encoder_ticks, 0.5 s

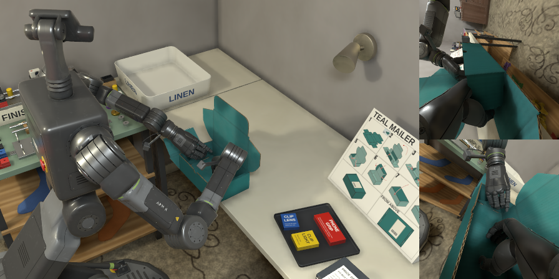R joints 32 20 -33 91 58 -77 -44, 454 -64 767, 1 1 -100, 23 97 2, 42, tips 16 18 123, 21 76 125, 4 76 125, -12 77 121, -27 79 109. L joints 43 47 -75 108 27 -28 -29, 466 97 770, 71 1 -70, 0 100 2, 0, tips 12 -37 124, 20 -49 124, 4 -51 125, -12 -53 121, -28 -86 109. Torso joints 285. Base. Camera -191 -1135 1894, 39 69 -60, 86 -51 -2
2407,2271,1670,3079,2703,1177,1550,42,16,18,123,21,76,125,4,76,125,-12,77,121,-27,79,109,2541,2577,1197,3277,2354,1731,1715,0,12,-37,124,20,-49,124,4,-51,125,-12,-53,121,-28,-86,109,285,0,0,2048

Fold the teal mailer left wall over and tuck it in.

2397,2270,1669,3060,2708,1192,1530,42,15,19,124,21,75,126,4,77,125,-12,77,121,-27,80,109,2517,2565,1200,3241,2322,1759,1714,0,16,-52,119,20,-45,122,5,-46,123,-12,-51,120,-27,-86,109,284,0,0,2048
